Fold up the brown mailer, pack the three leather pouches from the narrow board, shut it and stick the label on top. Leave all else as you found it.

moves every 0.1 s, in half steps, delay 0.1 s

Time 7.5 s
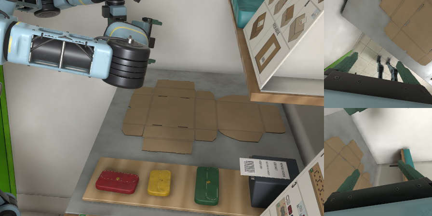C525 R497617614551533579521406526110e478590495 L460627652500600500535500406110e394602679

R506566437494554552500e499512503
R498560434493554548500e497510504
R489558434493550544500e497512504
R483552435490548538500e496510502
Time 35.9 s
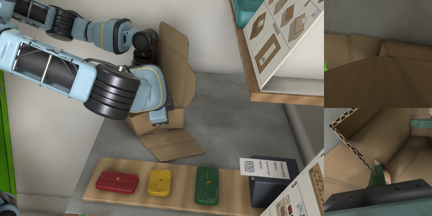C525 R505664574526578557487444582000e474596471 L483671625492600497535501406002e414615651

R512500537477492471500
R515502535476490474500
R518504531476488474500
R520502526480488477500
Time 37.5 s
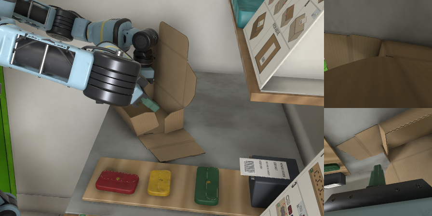C525 R498645555567569529470489595000e474587466 L483671625492600497535501406002e414615651

R473540427495508485500
R465556439494506483500
R461564448494506483500
R463562458496508487500
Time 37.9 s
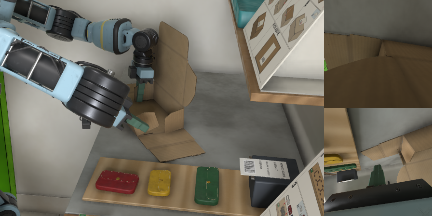C525 R492653538576561523474496596000e469593456 L483671625492600497535501406002e414615651

R480538477498504492500
hold
R503502501
hold
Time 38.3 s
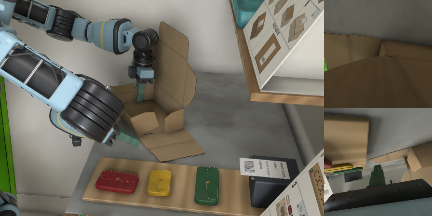C525 R486661532581556520476500597000e466600455 L483671625492600497535501406002e414615651

L496524500498500501500
L497510499496500493500
R505504502 L497496499496500482500
R512512501500498500500 L497484499497500470500
R518520500499496498500 L498480501497500466500
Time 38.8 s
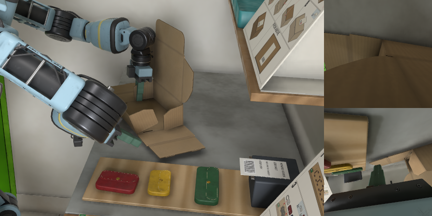C525 R487661532581556520476500597000e466600455 L483670625499600496535496406002e412616654

R521526501500494500500 L496484500497502468500
R525526505e504496504 L496488500498500474500
R535518512500498500500e511492513 L498498501499500485500
R545508518 L500504500
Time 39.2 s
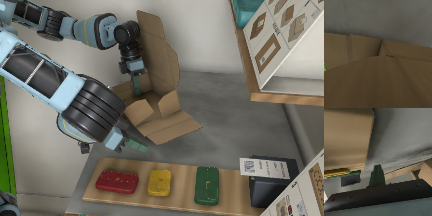C525 R492666533580555522473500596000e466599455 L482665625518598495533489406002e403619662

R548506521
R544504521503498501500 L503508501499500498500
R527496514512488501500 L503518501501500511500
R512488507521480501500 L505526497502502521500
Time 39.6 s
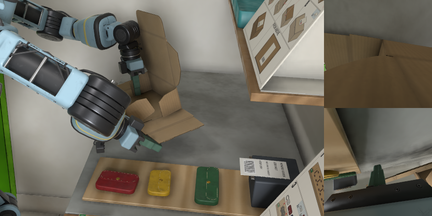C525 R502667537580555525471498596000e468598458 L482666626516598494534489407002e403619662

R505488502523478502500 L504530496503502525500
R504486503525476501500 L504532498506502526500
R502484504525476501500 L500538500510500524500
R499486503522478500500 L499538503512500519500
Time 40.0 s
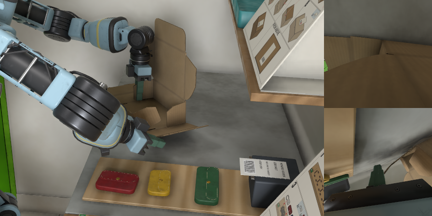C525 R503664538573549548455482588000e464595448 L483670625496600495534496406003e411617655

R500494500513486500500 L496532502508500512500
hold
R504500503
L496532504
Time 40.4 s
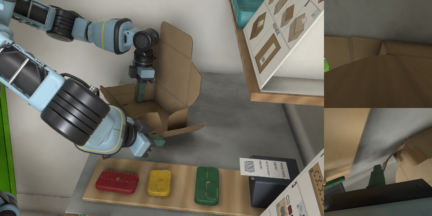C525 R503663537568545557448475582000e460595443 L483671625491600497535501406003e415615651

hold
R505500502
R521500501500496500500
R530496503504490500500
R517482516521484503500
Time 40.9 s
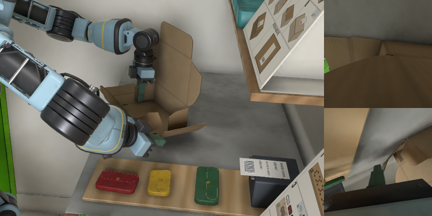C525 R504662537568545558447475581000e460594443 L483671625491600497535500406002e415615651

R498472528534482505510
R490468534537488502508e485522492
R492468542533496499523 L495530503
R494472547528508497500
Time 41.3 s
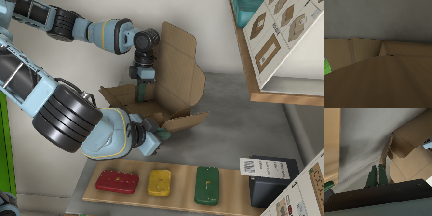C525 R505657542560532573440458568006e457597440 L483671625491600498535501406003e415615650

R497476548523520497537
R495484549521528496500
R494488547521532496521
R489494546517534498500
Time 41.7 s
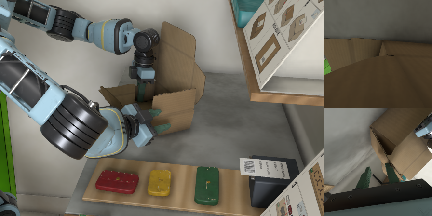C525 R503651552570517570447447566043e459605447 L483671625491600498535501406002e415615650

R486500545514532502503
R483506546513526503500e509552572
R486510549510518502500e507542568
R508514547505510502500
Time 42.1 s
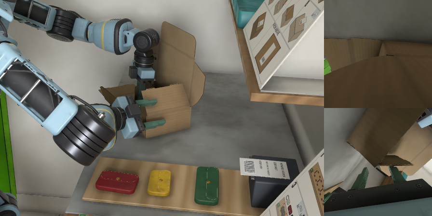C525 R500650561584509553463439570057e461616461 L483671625491600498535501406002e415615650

R529518541500502500500
R534520537487498495500
R527526531472496494500
R513528522457494494500
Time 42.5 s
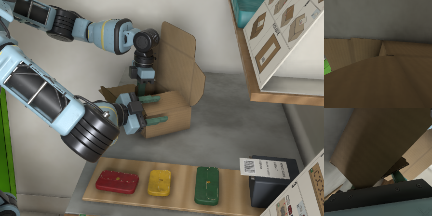C525 R503652570586507550464439571058e463620471 L483671625491600498535501406002e415615650

R502530517450490498496e522472518
R498530510447486506500e528462511
R498532505445486516493e528454506
R497534504449486528500e528448506
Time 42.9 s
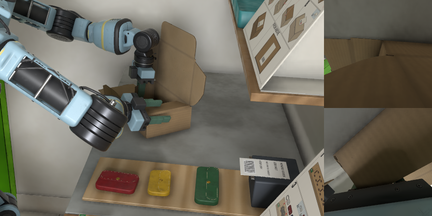C525 R505656572584521549459465584055e467615475 L483671625491600498535501406002e415615650

R497532504455486536494e529442510
R502524504460488540500
R503524505461488542495
R504524504461490542500
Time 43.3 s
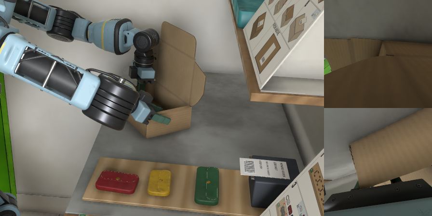C525 R505660572572555543458485589047e473603477 L483671625491600498535501406002e415615651

R509524505462492541490
R522528505466496539500
R528528506472496534490
R525516497485498519490
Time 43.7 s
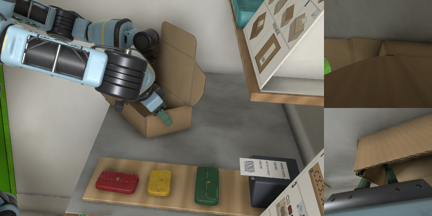C525 R507664572550583526456498590035e478592486 L483671625491600498535501406002e415615650

R516504492494500505490
R513502489496502500490
R512500492495502498490
R511500495495502498490
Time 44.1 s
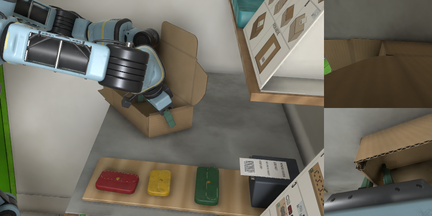C525 R509665571542588523455498589023e479590488 L483671625491600497536501407002e415615651

R510500497497502499490
R508500498497502499491
R509500500496502497493
R507500501
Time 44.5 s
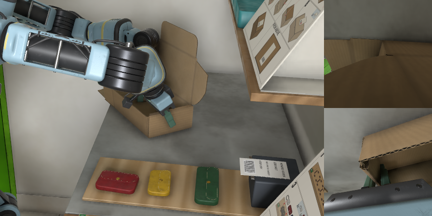C525 R510665570542588523455498589014e479590487 L483671625491600497536500407002e415615651

R507500501497504499500
hold
R505502502497504499495
R505502502496502497500 L494526501
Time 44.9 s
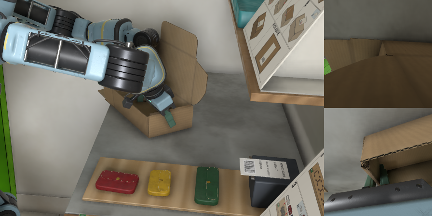C525 R510665570542588523454499589011e479589487 L483671625492600497536500407002e415615651

R506500504496494497500 L494520501504504507500
R504502504497488499504 L496512502503504510500
R504510503 L498504501501504511500
R503520501500498500504 L498498501501502511500
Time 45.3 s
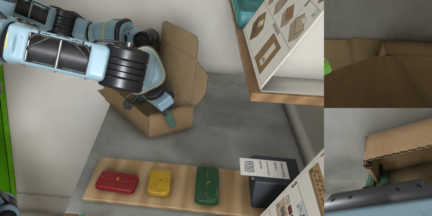C525 R510665570541588524450500587009e479589486 L483671625490600497536501407002e415615651

R502530499 L497498499
R502538499 L499500498
R502546499
R499546498
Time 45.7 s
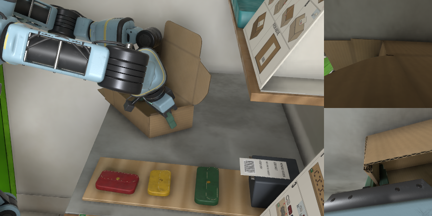C525 R511667570542587525449500586009e478590486 L483670625487599496535501406002e416614650

R499542498
hold
hold
R499538498499500498500
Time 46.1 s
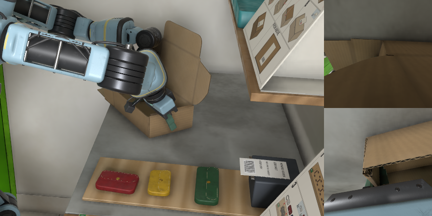C525 R511668570540588524449500586009e478591487 L483670625487599496535501407002e416614649

hold
hold
R503530501493500495490 L501500497504492496518
R504524503489500492500 L501498497507482488500
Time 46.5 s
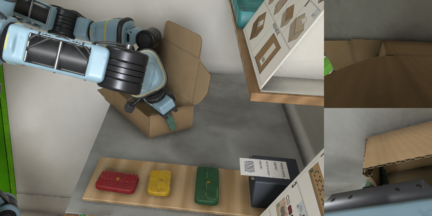C525 R511668570540588524449500586009e478591487 L483670625487599496536501407002e416614650

R505522502491500491500 L502494499507478483500
R505522497492502493500 L504494500508478480519e480506523
R505522497 L519490484514486473500
L533484468520494463525
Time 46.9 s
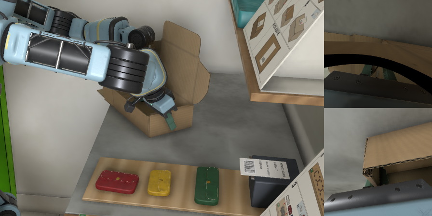C525 R511668571540589523448502585009e478591489 L483669625500600500549500413034e412617654

L536482455524500459500
L534484452524500459512
L539486456522500463500
L545488464517500467500
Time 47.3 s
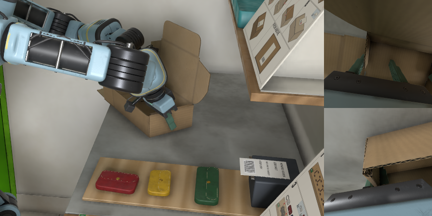C525 R511668571540589523448502585009e478591489 L490665616529594518552500414066e412618652

L553494481510500479500
L554498496504500494500
L536500505
L510498502
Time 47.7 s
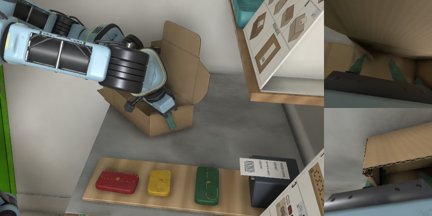C525 R511668571540589522448502585009e478591489 L501663611543587526552500414065e416618645

L480476496e497490517
L461452493501504502460
L458446496504522507460
L460452504507540514460
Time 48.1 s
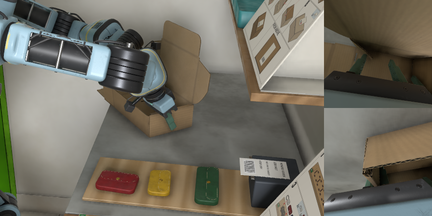C525 R511668572540589523448502585009e478591489 L498657610543587526551500414056e416616648

L459458511507548519460
L456464511507550519473
L449474510507550519500
L443482511509550518500e477474545
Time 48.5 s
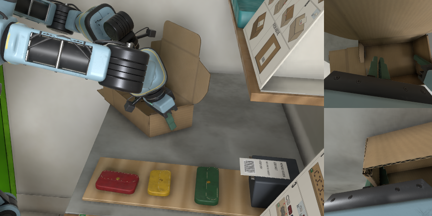C525 R511668572540589522448502585009e478591489 L488647611540590516519509402000e413610657

L439492512509550518500e475476544
L436498511507550519500
L436502510508550521500
L438500511507548519500
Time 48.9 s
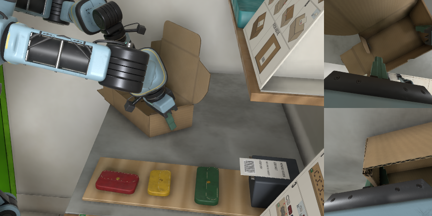C525 R511668572540589522448502585009e478591489 L476644613533594509485515402000e408606667

L438502511507548519500
L436502510509550518500
L436504505509550518500
L436508502507548519500
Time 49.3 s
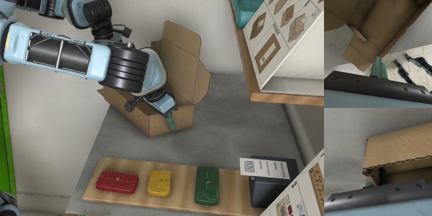C525 R511668572540589522448502585009e478590489 L460644615521598504444515419000e402603673

L438512497507548519500
L443514493506546517500
L464510495505528511500
hold
